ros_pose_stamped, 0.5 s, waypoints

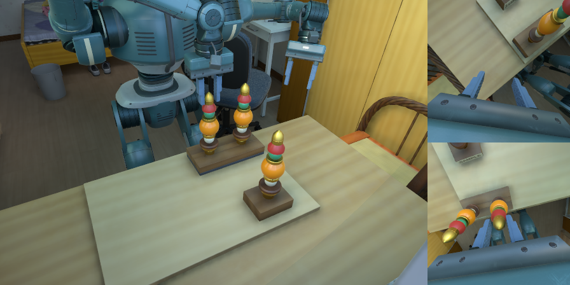R 337 33 1014, 0 0 -100, -4 -100 0, 33. L 306 357 969, 27 -32 -91, -77 -64 0, 60. Base. Camera 958 -255 1404, -71 34 -62, 44 90 0
right_pose: {position: {x: 0.3371, y: 0.0333, z: 1.0136}, orientation: {x: 1.000, y: -0.018, z: 0.000, w: 0.002}}
right_gripper: {position: 0.0326}
left_pose: {position: {x: 0.3056, y: 0.3570, z: 0.9686}, orientation: {x: 0.884, y: -0.414, z: 0.196, w: 0.092}}
left_gripper: {position: 0.0601}
base: {forward: 0.0000, left: 0.0000, turn_left: 0.000}

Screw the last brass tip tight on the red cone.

right_pose: {position: {x: 0.3371, y: 0.0332, z: 1.0299}, orientation: {x: 1.000, y: -0.019, z: 0.000, w: 0.002}}
right_gripper: {position: 0.0360}
left_pose: {position: {x: 0.3056, y: 0.3572, z: 0.9688}, orientation: {x: 0.884, y: -0.414, z: 0.196, w: 0.092}}
